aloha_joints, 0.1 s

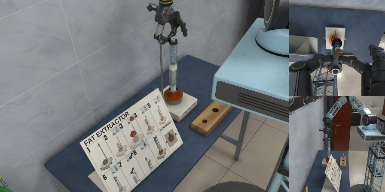R joints 67 59 56 120 105 -50 -44, 564 -223 398, -1 -4 -100, -14 -99 4, 11, tips 0 -20 157, 30 96 176, 0 14 160, -30 95 176. Torso joints 835. Camera -6 755 1033, 46 -61 -65, -83 -55 -7
[1.173, 1.022, 0.985, 2.103, 1.827, -0.865, -0.763, 0.07, 0.000, -0.020, 0.157, 0.030, 0.096, 0.176, 0.000, 0.014, 0.160, -0.030, 0.095, 0.176, 0.835]

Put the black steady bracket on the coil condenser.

[1.172, 1.023, 0.984, 2.102, 1.826, -0.864, -0.762, 0.11, 0.000, -0.032, 0.169, 0.030, 0.105, 0.171, 0.000, 0.027, 0.173, -0.030, 0.105, 0.171, 0.835]
